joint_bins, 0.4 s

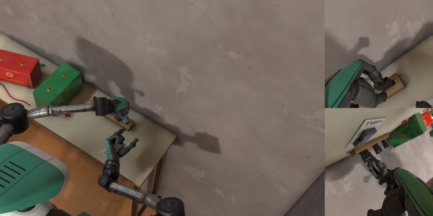R joints 101 41 -124 123 -34 -70 12, 554 -65 947, 94 -24 25, 30 93 -23, 43, tips 15 7 124, 15 87 125, 6 43 74, -10 40 66, -22 39 60. L joints 84 23 -74 81 42 -73 56, 651 36 884, 4 -1 -100, -100 4 -4, 19, tips 15 -28 124, 23 -62 123, 6 -62 123, -10 -41 64, -21 -39 59. Torso joints 199. Camera -225 -524 2455, 53 23 -82, 51 -86 9

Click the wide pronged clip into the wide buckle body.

128 129 128 131 127 125 126 115 128 128 128 128 128 128 128 128 128 128 128 128 128 128 128 137 128 136 131 135 116 123 65 128 128 128 128 125 129 128 126 129 128 128 128 128 128 128 128
